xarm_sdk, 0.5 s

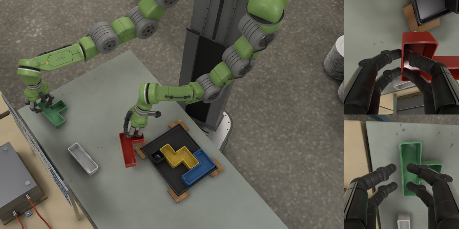R 588 -488 944, 2 -1 -100, -93 35 -3, 16, tips 18 -16 146, 18 16 147, -18 16 146, -18 -16 146. L 515 -99 951, 27 -18 -95, 75 65 9, 0, tips 18 7 145, 18 -5 146, -18 -5 146, -18 7 145. Base. Camera 1211 336 2512, -47 -18 -86, -47 88 7
right.set_servo_cartesian([587.7, -487.9, 944.0, -178.5, 0.1, -110.7])
right.set_gripper_position(108)
right.move_thumb(18.4, -15.9, 146.4)
right.move_index(18.4, 16.2, 146.7)
right.move_middle(-18.4, 15.7, 146.1)
right.move_ring(-18.4, -15.8, 146.1)
left.set_servo_cartesian([515.3, -98.9, 950.8, 174.6, 18.3, 129.2])
left.set_gripper_position(0)
left.move_thumb(18.4, 6.7, 145.3)
left.move_index(18.4, -5.4, 145.6)
left.move_middle(-18.4, -5.4, 145.8)
left.move_ring(-18.4, 6.7, 145.3)
base.move(0.0, 0.0, 0.0)

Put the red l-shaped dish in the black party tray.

right.set_servo_cartesian([589.9, -491.8, 935.9, -179.7, 0.2, -108.7])
right.move_index(18.4, 16.1, 146.2)
right.move_middle(-18.4, 16.1, 146.2)
right.move_ring(-18.4, -16.1, 146.2)
left.set_servo_cartesian([480.2, -42.2, 951.1, 174.7, 17.9, 107.5])
left.move_thumb(18.3, -19.0, 128.6)
left.move_index(18.4, 31.2, 118.2)
left.move_middle(-18.4, 33.1, 117.0)
left.move_ring(-18.4, -30.7, 117.8)
base.move(0.1, 0.0, 0.0)
